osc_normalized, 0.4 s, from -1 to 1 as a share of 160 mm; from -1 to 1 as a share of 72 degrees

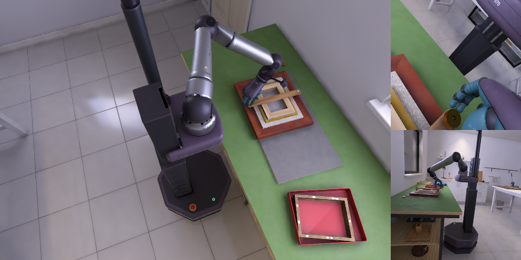R 386 100 916, 1 0 -100, -95 -31 -1, 36, tips 15 21 124, 24 72 126, 6 72 126, -10 40 66, -22 39 59. Base. Camera -83 -459 1989, 12 43 -90, 94 -35 -4

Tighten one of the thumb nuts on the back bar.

[0.000, 0.000, 0.000, 0.000, 0.000, 0.000, 0.51, -0.001, 0.040, 0.000, 0.000, -0.046, 0.000, 0.000, -0.045, 0.000, 0.000, 0.000, 0.000, 0.000, 0.000, 0.000, 0.000, 0.000, 0.000]
